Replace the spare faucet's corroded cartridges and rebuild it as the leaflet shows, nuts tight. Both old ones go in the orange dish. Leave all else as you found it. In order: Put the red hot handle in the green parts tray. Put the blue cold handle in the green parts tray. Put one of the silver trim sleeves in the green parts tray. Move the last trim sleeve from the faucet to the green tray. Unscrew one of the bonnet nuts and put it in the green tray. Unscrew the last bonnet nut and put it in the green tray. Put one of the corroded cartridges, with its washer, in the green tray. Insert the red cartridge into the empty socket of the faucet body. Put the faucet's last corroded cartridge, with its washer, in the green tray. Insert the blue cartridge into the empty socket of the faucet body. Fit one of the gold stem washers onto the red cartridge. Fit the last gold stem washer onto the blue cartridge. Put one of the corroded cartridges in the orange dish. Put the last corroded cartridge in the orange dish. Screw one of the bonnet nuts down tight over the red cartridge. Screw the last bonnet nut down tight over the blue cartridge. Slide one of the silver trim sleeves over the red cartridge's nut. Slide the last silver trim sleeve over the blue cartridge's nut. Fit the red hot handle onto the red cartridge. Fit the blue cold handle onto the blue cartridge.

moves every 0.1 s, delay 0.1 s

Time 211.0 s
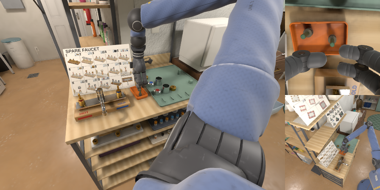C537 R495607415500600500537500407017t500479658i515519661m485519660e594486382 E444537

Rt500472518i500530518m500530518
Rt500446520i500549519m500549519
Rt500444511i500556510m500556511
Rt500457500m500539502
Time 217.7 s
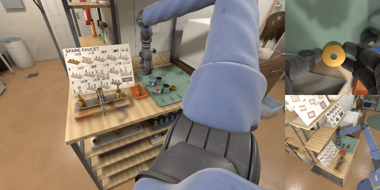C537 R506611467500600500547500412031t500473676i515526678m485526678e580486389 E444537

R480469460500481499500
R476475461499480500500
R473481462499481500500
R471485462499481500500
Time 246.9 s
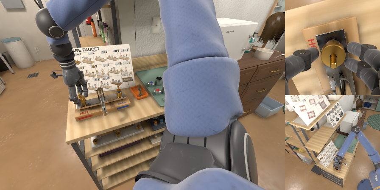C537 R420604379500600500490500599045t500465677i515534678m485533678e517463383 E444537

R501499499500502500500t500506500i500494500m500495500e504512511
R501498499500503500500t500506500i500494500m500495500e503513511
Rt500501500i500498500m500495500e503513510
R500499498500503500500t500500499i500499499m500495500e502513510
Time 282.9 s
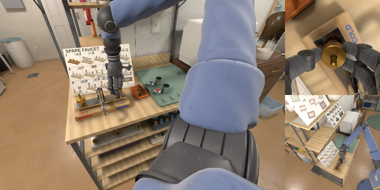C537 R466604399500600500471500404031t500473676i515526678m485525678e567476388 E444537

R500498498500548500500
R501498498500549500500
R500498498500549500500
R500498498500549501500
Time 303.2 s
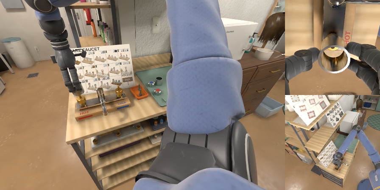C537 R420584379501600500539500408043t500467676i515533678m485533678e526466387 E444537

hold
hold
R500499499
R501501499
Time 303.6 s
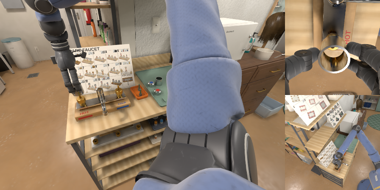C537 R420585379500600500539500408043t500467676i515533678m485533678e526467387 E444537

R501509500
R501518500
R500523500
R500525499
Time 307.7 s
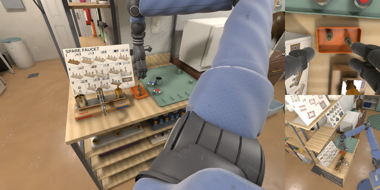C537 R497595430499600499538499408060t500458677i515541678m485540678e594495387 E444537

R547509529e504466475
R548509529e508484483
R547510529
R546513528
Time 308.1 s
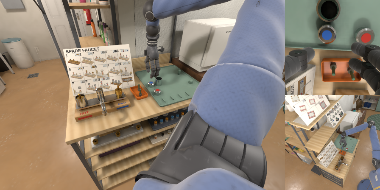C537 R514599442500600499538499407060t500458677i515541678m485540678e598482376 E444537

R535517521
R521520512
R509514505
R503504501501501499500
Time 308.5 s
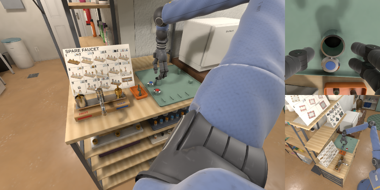C537 R530608451499600499538499407060t500458677i515541678m485540678e602486375 E444537

hold
R500498498
hold
hold
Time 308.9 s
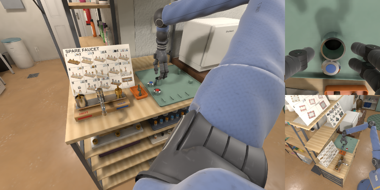C537 R530608452500600499537500407060t500458677i515541678m485540678e602486376 E444537

R500508499
R500518498
R500523498
R501520499
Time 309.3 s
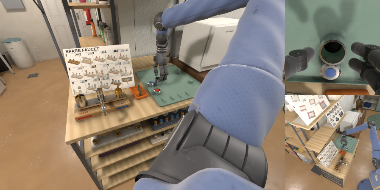C537 R530614452500600499537499407060t500458677i515541678m485540678e603489377 E444537

R501511499
hold
hold
hold
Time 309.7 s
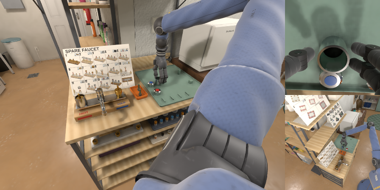C537 R530618451500600499537499407060t500458677i515541678m485540678e603492379 E444537

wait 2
Rt500505500i500495500m500495500
R500498498
Rt500505500i500495500m500495500
Rt500505500i500495500m500495500
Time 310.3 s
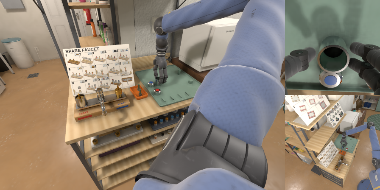C537 R530618452500600500537500407054t500461677i515538678m485537678e603492379 E444537

Rt500505500i500495500m500495500
Rt500506500i500495500m500495500
Rt500500499i500495500m500500499
Rt500505498i500497499m500497499
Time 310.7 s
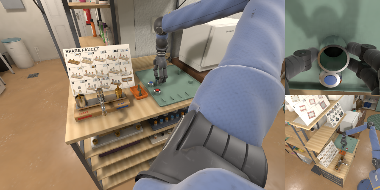C537 R530618451500600500537500407045t500465677i515533678m485534678e603492379 E444537

Rt500509497i500494498m500493498
Rt500514496i500492497m500490498
R500491499t500513497
R500478499
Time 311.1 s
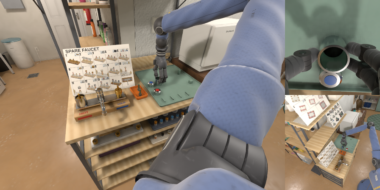C537 R530618451500600499537500407043t500467676i515532678m485533678e603492379 E444537

R498467496
R493463492t500511497i500491498
R483467484
R471473475
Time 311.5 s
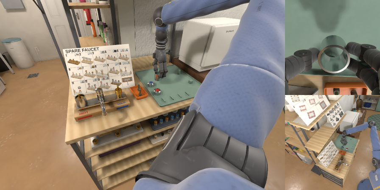C537 R528605450500600500537500407043t500467676i515532678m485533678e602486375 E444537

R463479468500499500500
R460482466
R459482465
R459483465
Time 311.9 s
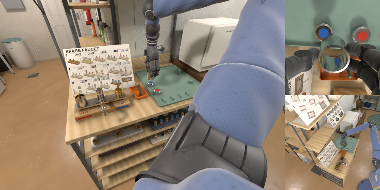C537 R512597437500600501538501407043t500467676i515532678m485533678e599481374 E444537

R460483465
R459483465
R459483465
R459483465499499501500
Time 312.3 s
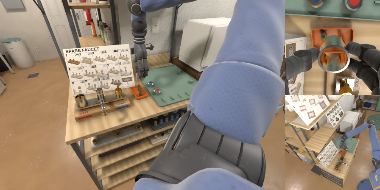C537 R494590422501600501538501407043t500467676i515532678m485533678e592477376 E444537

R459482465
R460482465
R461485465
R462489468
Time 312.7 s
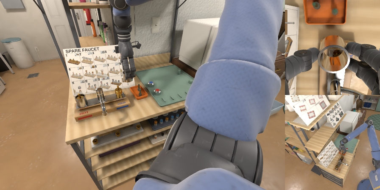C537 R477583408501600501539501408043t500467676i515532678m485533678e581470377 E444537

R470497475
R482507484
R492511492
hold
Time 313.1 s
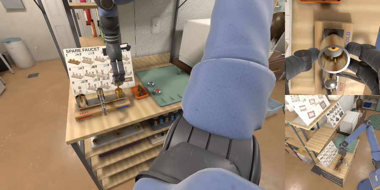C537 R467583399501600501539500408043t500467676i515532678m485533678e571465378 E444537

hold
hold
hold
hold
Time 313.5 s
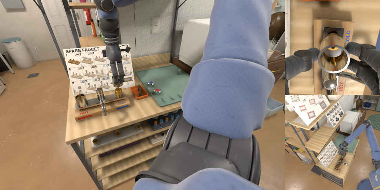C537 R466585399500600500539500408043t500467676i515532678m485533678e571467379 E444537

R500509499
R500519500
R500525500
R500525499
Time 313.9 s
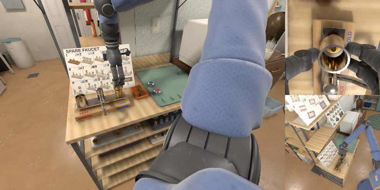C537 R466591399500600500539500408043t500467676i515532678m485533678e570468381 E444537

R500524499500500500500
R501523498
R501519498
R500512499
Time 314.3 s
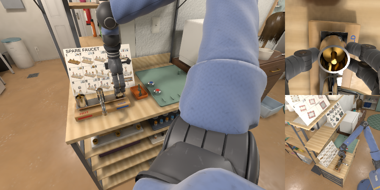C537 R466602399500600499539499408043t500467676i515532678m485533678e567473385 E444537

R500504499
R500500498
hold
hold
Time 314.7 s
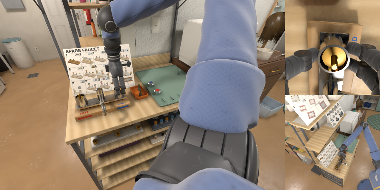C537 R466604399500600499539499408043t500467676i515532678m485533678e567475387 E444537

hold
R500499499t500507499i500495499m500494499
Rt500501500i500499500m500499500
Rt500499500i500501500m500501500
R500499498t500498500i500502500m500503500
R500497498t500496500i500504500m500504500
R500494498t500494500i500506500m500506500
R501485498t500494500i500506500m500505500
R501475498
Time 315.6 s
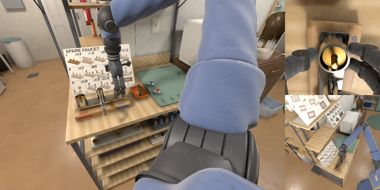C537 R466604399500600500539500408052t500462676i515537678m485537678e567474386 E444537

R500464499
R502460500
R511471503
R522486508t500499500
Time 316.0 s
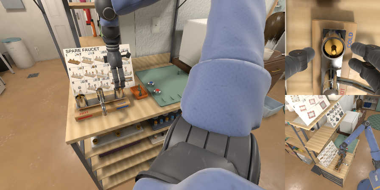C537 R467590399500600500539500408059t500458676i515540678m485540678e570469381 E444537

R535502513
R544512516
R548517517
R547518517e535518494
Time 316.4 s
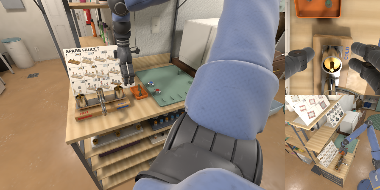C537 R480590405499600499539500408060t500458676i515540678m485540678e584474379 E444537

R547518517501501499500e525499483
R547518518e522495480
R548517517
R548518518
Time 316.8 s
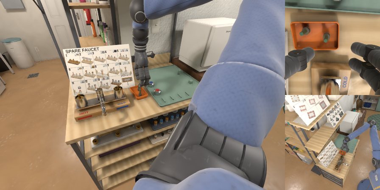C537 R498597412499600499538500408060t500458676i515540678m485540678e597477372 E444537

R547520518
R544522516
R533523512501501499500
R519521506
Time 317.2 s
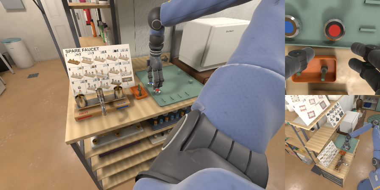C537 R520607421499600499538500408060t500458676i515540678m485540678e608481367 E444537

R508513502
R502504500
hold
hold
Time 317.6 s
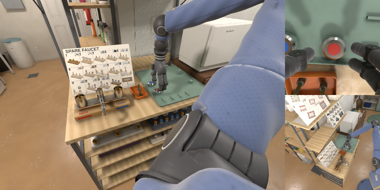C537 R525614423499600499537500407060t500458676i515540678m485540678e610484367 E444537

hold
hold
R501508498
R501517497
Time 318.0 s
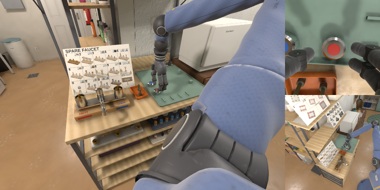C537 R525614423500600500537500407060t500458676i515540678m485540678e610484368 E444537

R501520498
R500517499
R500510498
hold
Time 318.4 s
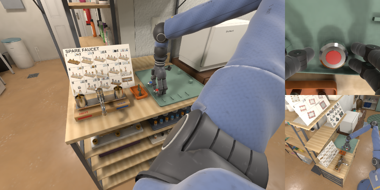C537 R525623423500600500537500407060t500458676i515540678m485540678e610488371 E444537

hold
hold
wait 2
Rt500505500i500496500m500495500
R500498499
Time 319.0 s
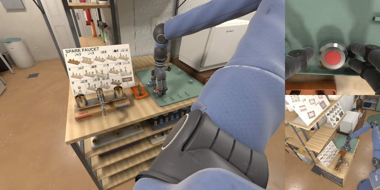C537 R525623423500600500537500407060t500458676i515540678m485540678e610488371 E444537

Ri500496500
Rt500504500i500496500m500496500
Rt500504500i500496500m500495500
Rt500504500i500496500
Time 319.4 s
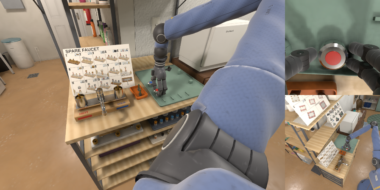C537 R525623423500600500537500407051t500463676i515536678m485535678e610488371 E444537

Rt500504500i500496500m500496500
Rt500504500i500496500m500496500
Rt500499500i500496500m500496500
Ri500496500m500501500
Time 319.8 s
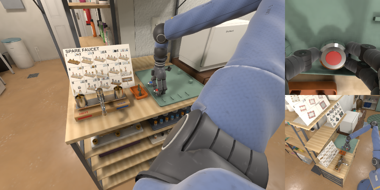C537 R525623423500600500537500407042t500467677i515531678m485531678e610488371 E444537

Rt500504499i500498499m500498499
Rt500513497i500495499m500493498
Rt500520494i500489497m500486496
Rt500520494i500487496m500485496
R500492499i500486496m500484496
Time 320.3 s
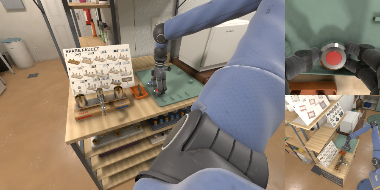C537 R525623423500600500537500407039t500468676i515530678m485530678e610488371 E444537

R500481499i500486496
R494471496
R483467491
R471468487e486489504
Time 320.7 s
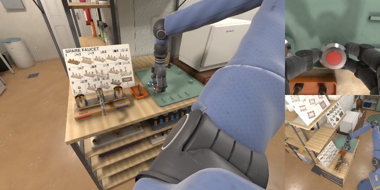C537 R524616422500600500537500407038t500469676i515529677m485530678e610485369 E444537

R463472484
R458475482
R457477481499500500500
R456476480
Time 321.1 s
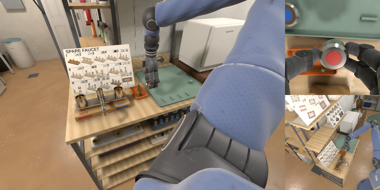C537 R510605416500600500537500407038t500469676i515529677m485530678e603481371 E444537

R456476481
R456476481
R456478481500499501500
R455479481
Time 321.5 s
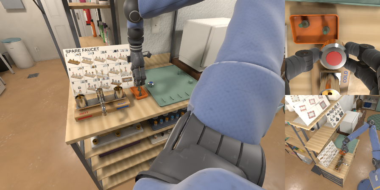C537 R491595408501600500537500407038t500469676i515529677m485530678e590475376 E444537

R455481480e463482503
R454484480499500501500
R453488480
R452491480
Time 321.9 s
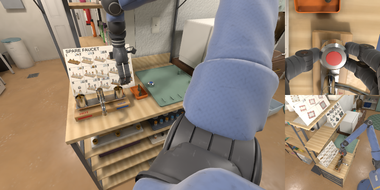C537 R471588400501600500538500408038t500469676i515529677m485530678e573465377 E444537

R452493480
R451494479e460499510
R451494479e461506515
R452495480e462511518
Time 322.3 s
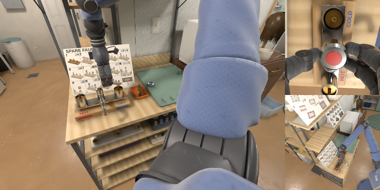C537 R450585392501600500538500408038t500469676i515529677m485530678e553460378 E444537

R452496480500499501500e461514519
R454499481e461519520
R456502481e460514514
R466507485e468512511
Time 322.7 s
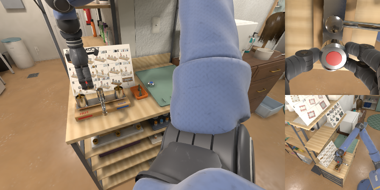C537 R430584384501600500539500408038t500469676i515529677m485530678e535464385 E444537

R480512490e481519515
R493512495e493521517
R499506499
R500500499
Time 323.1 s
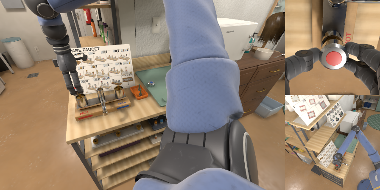C537 R420589379501600500539500408038t500469676i515529677m485530678e525470390 E444537

hold
hold
hold
hold
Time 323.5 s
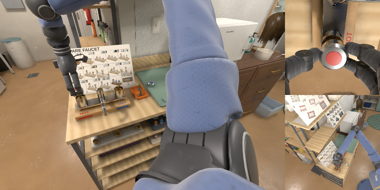C537 R420590379500600500539500408038t500469676i515529677m485530678e525471390 E444537

R501499499
R500500500
R500502499
R500503499
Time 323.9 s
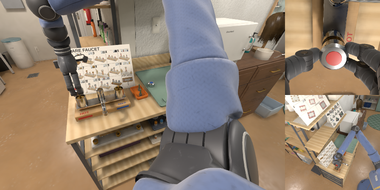C537 R420590380500600500539500408038t500469676i515529677m485530678e525471390 E444537

R501503499
R501503499
R500503498
R500504498
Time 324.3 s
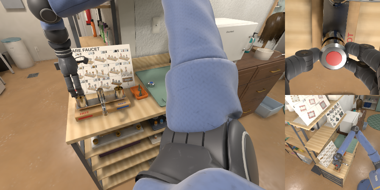C537 R420592380500600500539500408038t500469676i515529677m485529677e524472391 E444537

R500504499
R501503499
R501503499
R501503499
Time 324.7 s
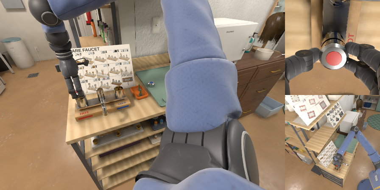C537 R420595380500600500539500408038t500469676i515529677m485529678e524472391 E444537

hold
hold
hold
R501502499t500525491i500480494m500479493
R501506499t500527490i500479494m500478493
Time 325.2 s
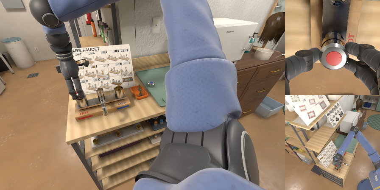C537 R420596380500600500539500408038t500469676i515529677m485530677e524473392 E444537

R501508499500500500500t500527490m500477493
R501510499i500479494
R501506499
R501501499
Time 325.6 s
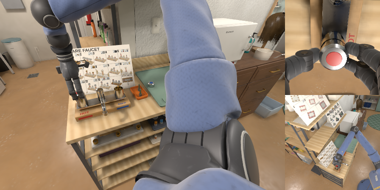C537 R419597380500600500539500408037t500470675i515529677m485529677e523474393 E444537

R501499499
R501497499
R501496499
hold
